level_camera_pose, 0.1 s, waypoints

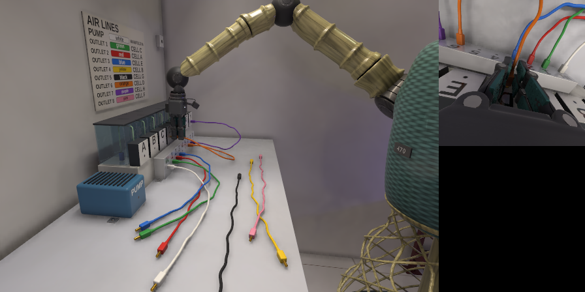R -170 254 1002, -3 100 0, -16 0 -99, 13. Base. Camera 379, 0 29 96, 100 -1 0
R458564500497600500484500401013 B500500500

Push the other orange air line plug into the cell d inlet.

R455563501503600499484500401000
